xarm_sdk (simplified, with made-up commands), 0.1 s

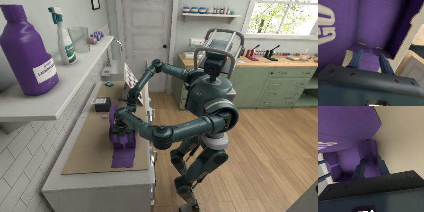R 550 -103 928, 30 30 -91, 0 -95 -31, 34. L 547 105 935, 1 -1 -100, -100 1 -1, 49. Base. Camera 415 829 1671, -9 -83 -55, -100 8 4
right.set_servo_cartesian([550.2, -103.1, 927.8, -160.9, -16.3, -5.5])
right.set_gripper_position(266)
left.set_servo_cartesian([546.7, 104.9, 935.0, -179.3, -0.6, -90.4])
left.set_gripper_position(376)
base.move(0.0, 0.0, 0.0)

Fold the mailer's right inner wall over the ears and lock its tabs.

right.set_servo_cartesian([554.7, -104.1, 921.2, -167.1, -22.3, -5.0])
right.set_gripper_position(265)
left.set_servo_cartesian([543.2, 105.6, 923.6, -179.8, -0.5, -90.5])
left.set_gripper_position(385)
base.move(-0.1, -0.2, 0.0)
